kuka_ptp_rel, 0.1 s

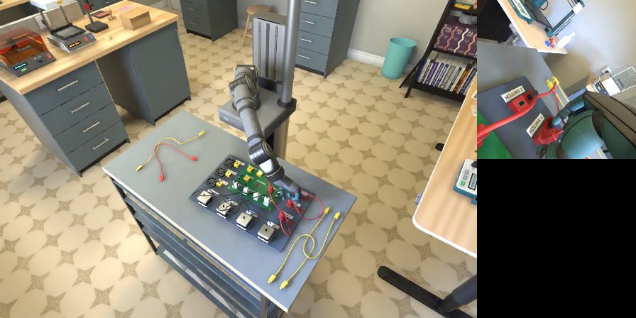R joints -31 63 29 46 11 47 -68, 451 498 896, 9 11 -99, -17 98 9, 21, tips 13 16 104, 13 62 105, 5 37 65. Torso joints 506. Base. Camera 1003 756 1758, -51 -45 -73, -62 78 -5

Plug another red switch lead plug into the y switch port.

PTP_REL {A1 0.27, A2 -1.70, A3 0.03, A4 0.24, A5 0.01, A6 1.27, A7 0.78}
GRIP(20.7)
